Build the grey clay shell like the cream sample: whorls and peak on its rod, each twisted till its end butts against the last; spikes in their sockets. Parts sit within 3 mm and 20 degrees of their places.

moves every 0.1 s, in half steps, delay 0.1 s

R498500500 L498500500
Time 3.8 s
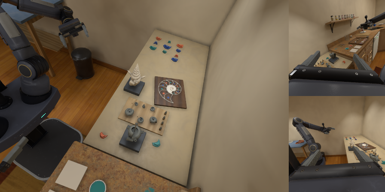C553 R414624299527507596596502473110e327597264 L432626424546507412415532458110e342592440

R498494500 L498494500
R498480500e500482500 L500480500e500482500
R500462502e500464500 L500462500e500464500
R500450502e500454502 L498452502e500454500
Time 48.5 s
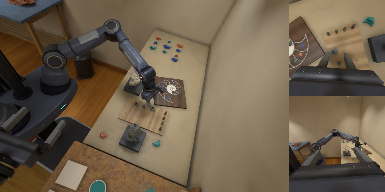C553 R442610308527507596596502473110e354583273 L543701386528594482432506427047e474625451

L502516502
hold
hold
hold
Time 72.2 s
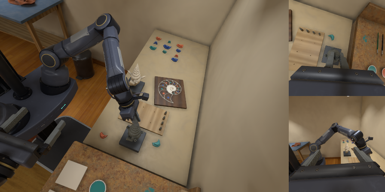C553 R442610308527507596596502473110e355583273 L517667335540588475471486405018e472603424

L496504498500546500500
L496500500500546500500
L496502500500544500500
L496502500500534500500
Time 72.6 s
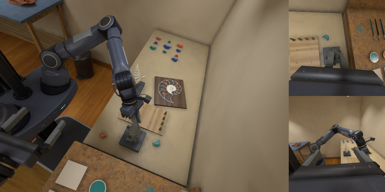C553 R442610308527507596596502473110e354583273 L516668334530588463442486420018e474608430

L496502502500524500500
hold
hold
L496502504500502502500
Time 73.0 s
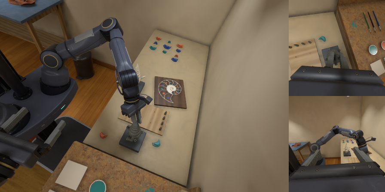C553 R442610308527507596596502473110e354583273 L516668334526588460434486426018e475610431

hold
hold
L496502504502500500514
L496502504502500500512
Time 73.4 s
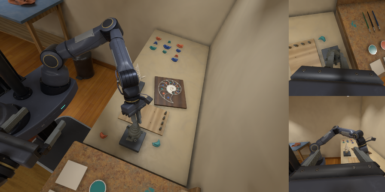C553 R442610308527507596596502473110e354583273 L516668334526588459433486427018e475610432

hold
hold
L498500502
hold
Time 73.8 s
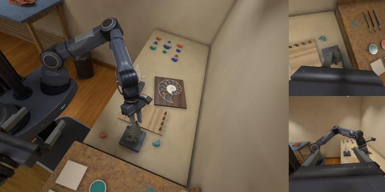C553 R442610308527507596596502473110e354583273 L516668334526588460433486427030e475610432

L498496502
L496484506
L494470510e496496508
L499460518500498500500
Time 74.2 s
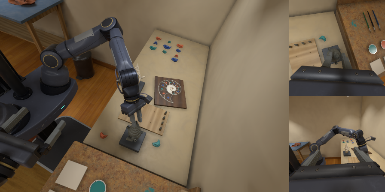C553 R442610308527507596596502473110e354583273 L515665335526588460433486427030e474609432

L511462526500496498500
L535486531502490496500
L559516536502486492497
L575548537502482490500
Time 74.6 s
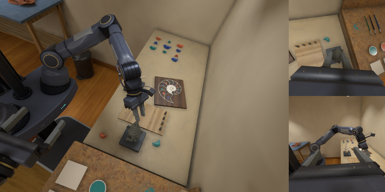C553 R442610308527507596596502473110e354583273 L523662341531588463438489423030e473609435

L579568537502480488500
L573582535504478488500
L567588533504478488500
L565590531503478486500
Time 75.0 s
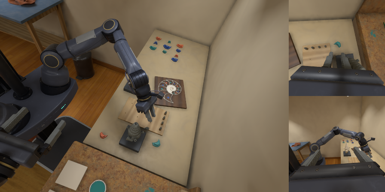C553 R442610308527507596596502473110e354583273 L539679348542585470450495414027e477615433

L563588530501478486500e523546483
L553584524502482490500
L543576518502486492500
L526554509
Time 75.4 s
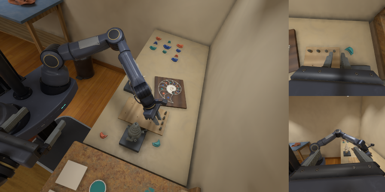C553 R442610308527507596596502473110e354583273 L551697353552582477461499408027e481624430

L514534501
L504514500
hold
hold
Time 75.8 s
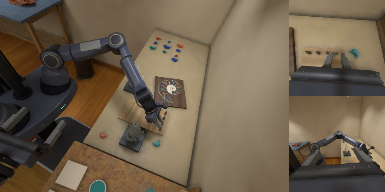C553 R442610308527507596596502473110e354583273 L553702353553582478462500408027e482627429

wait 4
L502510498
L506522498
L510536496
L512540496
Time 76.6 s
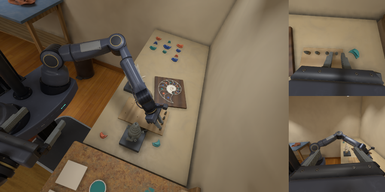C553 R442610308527507596596502473110e354583273 L554705353553582478462500408027e483630427

L508536496
L506524498
L502512500
hold
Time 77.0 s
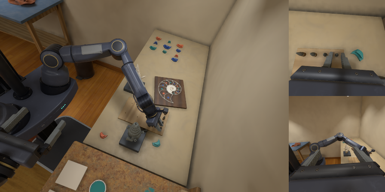C553 R442610308527507596596502473110e354583273 L556712352553582478462500408027e484634425

hold
L498498502500498500474
hold
hold
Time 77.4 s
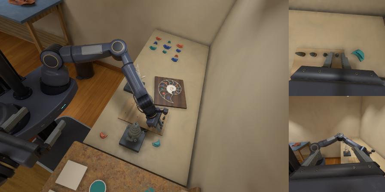C553 R442610308527507596596502473110e354583273 L556712352553582478462500407018e484634425

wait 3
L498498500
hold
hold
L498482500
L496464500498498500500
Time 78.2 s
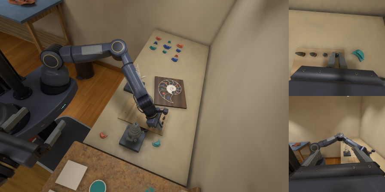C553 R442610308527507596596502473110e354583273 L556712352553582478463500407011e484633425

L484450501492490506500
L470446503485476515500
L454446504475462523500
L440444504467450529500
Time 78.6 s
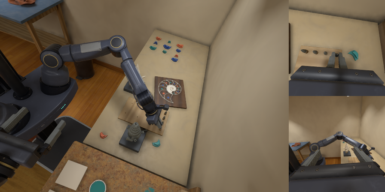C553 R442610308527507596596502473110e354583273 L552702352550584478474490404011e482626428

L432444503463446531500e483468535
L432444503463446533500
L432444503463446533500
L434444503463446533500
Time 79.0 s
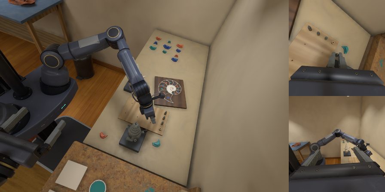C553 R442610308527507596596502473110e354583273 L538690353540588473517464408011e477618436

L434444501463446533500
L438448498467450531500
L450464494473460525500
L463482487481472519500
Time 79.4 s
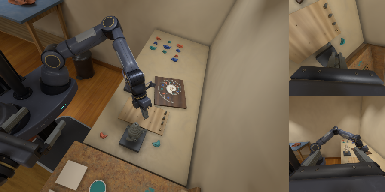C553 R442610308527507596596502473110e355583273 L525679353532588464557452433011e472611442

L479502483490486510500
L489510480496494504500
L493510486
hold
